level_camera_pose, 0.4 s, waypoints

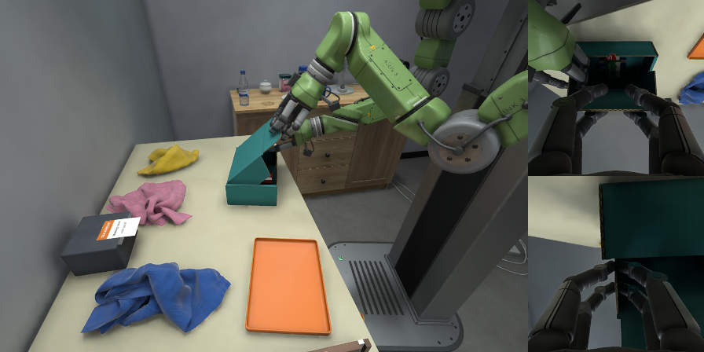R 0 350 701, -95 30 4, -5 -1 -100, 0, tips 18 -6 146, 18 6 146, -18 7 146, -18 -6 146. L 41 263 596, -53 85 3, -7 -1 -100, 24, tips 18 20 147, 18 -20 147, -18 -19 147, -18 20 147. Base. Camera 1179, 0 57 82, 100 0 0
R500588425405530504495499400000t500500500i500500500m500500500r500500500 L510566399447585503493499400024t500500500i500500500m500500500r500500500 B500500500

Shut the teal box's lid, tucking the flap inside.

R500587425404529504495498400000t500519489i500473483m500469480r500531480 L516570397452588502466484407024t500501500i500501500r500501499
